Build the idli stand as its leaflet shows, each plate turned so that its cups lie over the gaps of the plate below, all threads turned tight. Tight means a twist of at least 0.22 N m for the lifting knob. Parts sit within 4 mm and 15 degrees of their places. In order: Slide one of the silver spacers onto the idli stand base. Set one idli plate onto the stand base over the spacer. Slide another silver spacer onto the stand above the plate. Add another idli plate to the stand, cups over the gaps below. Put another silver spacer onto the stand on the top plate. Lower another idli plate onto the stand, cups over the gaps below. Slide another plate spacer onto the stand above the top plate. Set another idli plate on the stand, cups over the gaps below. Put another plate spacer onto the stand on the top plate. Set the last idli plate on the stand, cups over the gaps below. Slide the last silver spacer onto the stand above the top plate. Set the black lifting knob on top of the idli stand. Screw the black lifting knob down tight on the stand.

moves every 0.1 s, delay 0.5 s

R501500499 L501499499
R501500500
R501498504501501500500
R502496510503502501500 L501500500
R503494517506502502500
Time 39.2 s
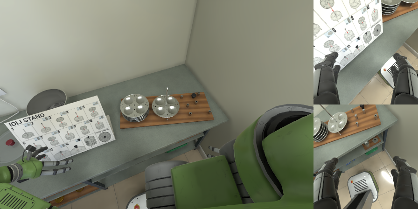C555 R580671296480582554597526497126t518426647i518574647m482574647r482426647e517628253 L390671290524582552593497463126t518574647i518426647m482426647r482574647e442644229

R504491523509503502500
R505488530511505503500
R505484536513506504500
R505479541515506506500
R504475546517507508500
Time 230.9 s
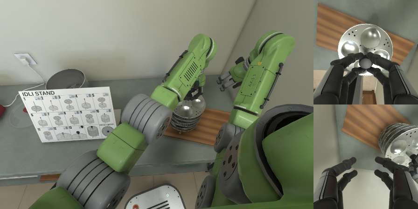C556 R583627363491595528405500469044t518470647i518530646m482530646r482470646e559606286 L539638355501600501600499503006t520509645i518487645m482494644r482510645e496579290

hold
L499505498500508500500e500505500
L499505498500515500500e500506499
L499505498500518500500e500505500
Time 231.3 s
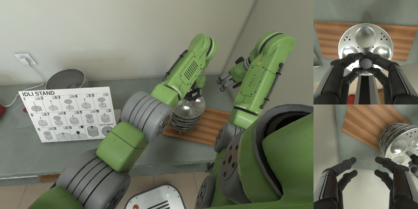C556 R583627363491595528405500469044t518470647i518530646m482530646r482470646e559606286 L539638355500600500598500479004t521507644i518487645m482496643r482509644e496578291

L499505498499517501500e501504500
L499505498499512501500e501504500
hold
hold
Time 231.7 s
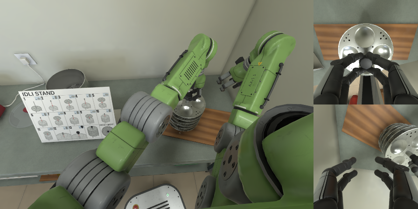C556 R583627363491595528405500469044t518470647i518530646m482530646r482470646e559606286 L539638355500600500596500473004t521507644i518487645m482496643r482509644e496578290

hold
L499504498500508500500e500504499
L499504498500515500500e500506500
L499504498499519500500e501504501
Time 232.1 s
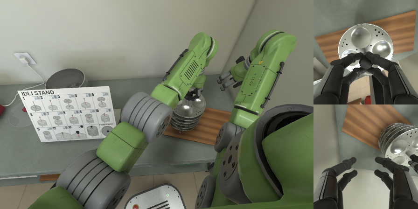C556 R583626363491595528405500469044t518470647i518530646m482530646r482470646e560605286 L539637355500600500588500453003t522506644i518487645m482497643r482509645e497578290

L499504498499518500500
L499504498500512500500
hold
hold
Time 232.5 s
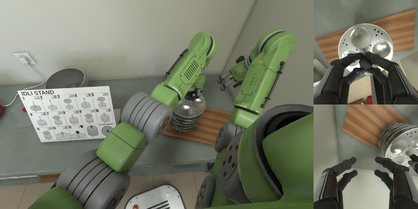C556 R583626363491595528405500469044t518470647i518530646m482530646r482470646e560605286 L539637355500600501586500449003t522506643i518487645m482497643r482509645e496578290

L500504497499496501500t497498499m500504498r500489495
L500504497499492501500t497504500i500505497m500495500r500497498
L499501497499493500500t498518503i500489501m500479504r500514502
L499497498500497500500t498526503i500479501m500468504r500525502
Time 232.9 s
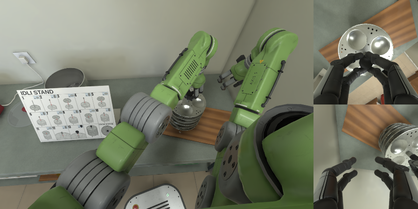C556 R583625363491595528405500469044t518470647i518530646m482530646r482470646e560605286 L539636355501600501573500431002t522505643i518487645m482498643r482510645e496579290

L499496498t498528504i500477502m500466504r500527502
L499495498t498518501i500483501m500477501r500517501
L498493497501496499500t498507500i500493500m500492500r500507500
L498491497503493498500i500499500
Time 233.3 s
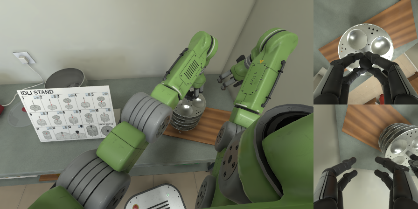C556 R583625363491595528405500469044t518470647i518530646m482530646r482470646e560605286 L539636355500600500576500436003t522506643i518487645m482497643r482510644e497578290

L498489497504489497500t500499500
L498488497504487496500m500501500
L497487495504486495500
L495489492504486495500
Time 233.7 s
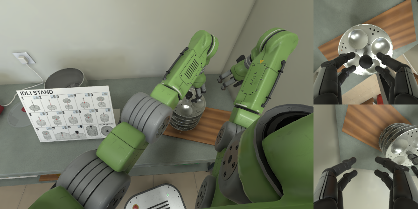C556 R583625363491595528405500469044t518470647i518530646m482530646r482470646e559605285 L539635354500600500578500438056t519536647i518464647m482464646r482536647e496578289

L490491485504485495500
L485494478504484494500
L482495474504484493500
L481495473503484493500
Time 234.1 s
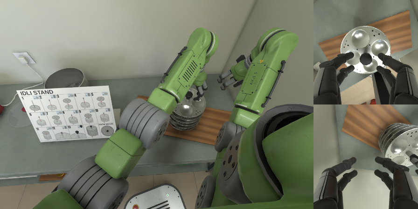C556 R583625363491595528405500469044t518470647i518530646m482530646r482470646e559605285 L539631354504600505586500449056t518536647i518464646m482463646r482536647e494582287

L482495473503483493500
L483496474503483494500
L484496476502484494500
L485496477502486494500
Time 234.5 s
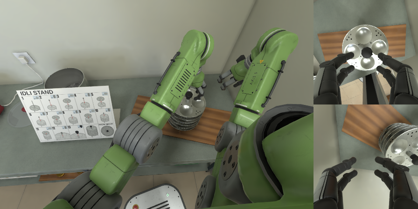C556 R583625362491595528405500469044t518470647i518530646m482530646r482470646e559605285 L536628349510599513595495468056t519536647i518464646m482464646r482536647e489592280

L488496482502489495500
L491497486501492497500
L495499492
hold
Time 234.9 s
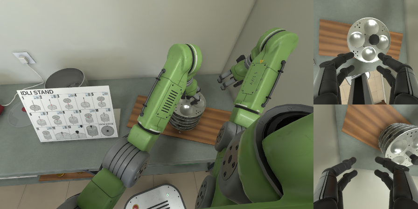C556 R583625363491595528405500469044t518470647i518530646m482530646r482470646e560605285 L529625339516596522598485491055t519536647i518464646m482464646r482536647e482604269

L500500499
L500499499500500500500
hold
hold
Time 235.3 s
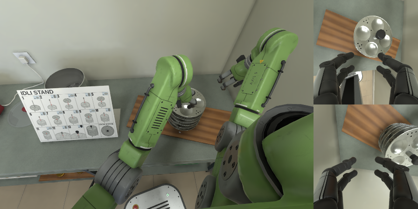C556 R583625363491595528405500469044t518470647i518530646m482530646r482470646e560605286 L524624332520594529597478507055t519536647i518464646m482464646r482536647e477610261

hold
hold
L500500500
L500501500
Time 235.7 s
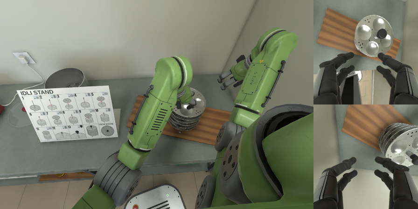C556 R583625363491595528405500469044t518470647i518530646m482530646r482470646e559605285 L524624331519594528597478507055t519536647i518464646m482464646r482536647e477610261

hold
hold
hold
hold
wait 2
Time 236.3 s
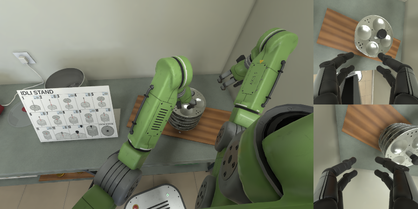C556 R583625363491595528405500469044t518470647i518530646m482530646r482470646e560605285 L524624332519594528597478507055t519536647i518464646m482464646r482536647e477610261

hold
hold
hold
hold
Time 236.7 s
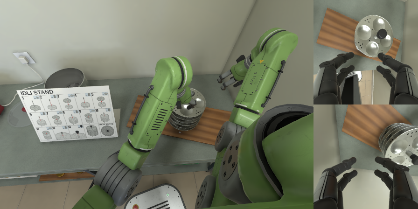C556 R583625363491595528405500469044t518470647i518530646m482530646r482470646e560605285 L524624332519594528597478507055t519536647i518464646m482464646r482536647e477610261

hold
hold
hold
hold
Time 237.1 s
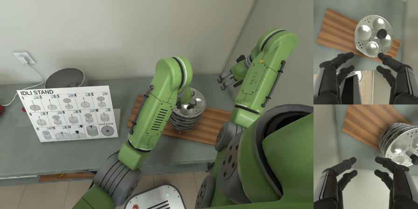C556 R583625363491595528405500469044t518470647i518530646m482530646r482470646e560605285 L524624332519594528597478507055t519536647i518464646m482464646r482536647e477610261

done
